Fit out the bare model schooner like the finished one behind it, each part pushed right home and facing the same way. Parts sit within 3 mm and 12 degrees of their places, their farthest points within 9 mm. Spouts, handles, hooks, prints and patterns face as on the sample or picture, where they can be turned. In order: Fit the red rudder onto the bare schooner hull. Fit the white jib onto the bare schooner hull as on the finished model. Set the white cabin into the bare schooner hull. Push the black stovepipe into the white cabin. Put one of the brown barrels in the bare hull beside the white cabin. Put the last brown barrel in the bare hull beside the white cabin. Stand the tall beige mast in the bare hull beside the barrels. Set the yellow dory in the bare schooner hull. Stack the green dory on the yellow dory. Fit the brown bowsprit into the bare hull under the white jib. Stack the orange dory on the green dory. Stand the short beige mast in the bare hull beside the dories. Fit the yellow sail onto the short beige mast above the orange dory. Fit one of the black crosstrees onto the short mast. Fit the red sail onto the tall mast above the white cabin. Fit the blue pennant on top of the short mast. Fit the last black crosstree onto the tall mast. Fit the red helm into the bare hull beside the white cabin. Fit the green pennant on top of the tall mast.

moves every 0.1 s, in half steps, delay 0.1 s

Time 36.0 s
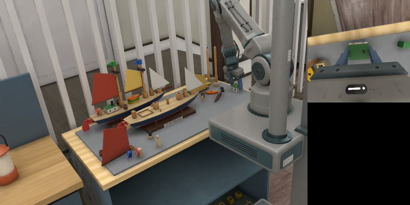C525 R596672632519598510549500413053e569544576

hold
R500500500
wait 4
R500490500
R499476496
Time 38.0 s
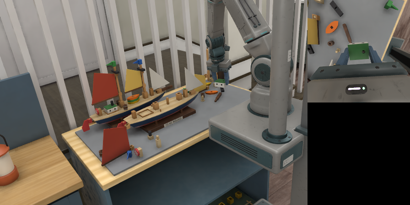C525 R566647598512599512579498439053e562516541

R420478443498460502500
R421478447498460502500
R423480450498460502500
R422482452500462502500
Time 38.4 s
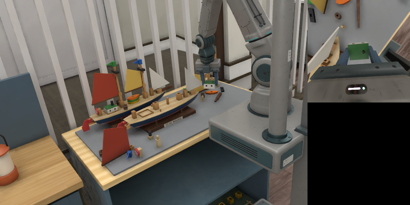C525 R550642586507599513593498464053e563512530

R420484455500462502500
R418484457502460502500
R415484459502460502500
R411486458502460502500
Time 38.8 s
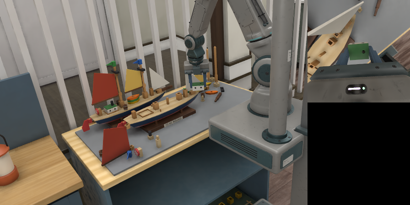C525 R534639577502599515600499490053e562510524

R405490459502462502500
R399492460502462502500
R394494464502462500500
R390494467504464501500
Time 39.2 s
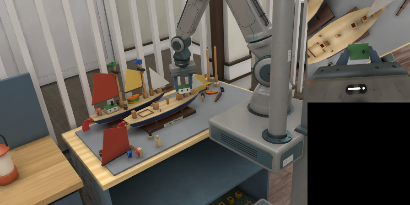C525 R515636568497599516598500517053e558510520

R387500469504468501500
R387506471504472503500
R390516477502474502500
R393524484502478500500
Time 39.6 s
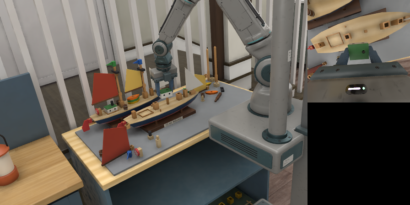C525 R493636562493598517592500540053e549515519

R406534490502482500500
R424542492504486501500
R452546497504490503500
R474544500502492502500
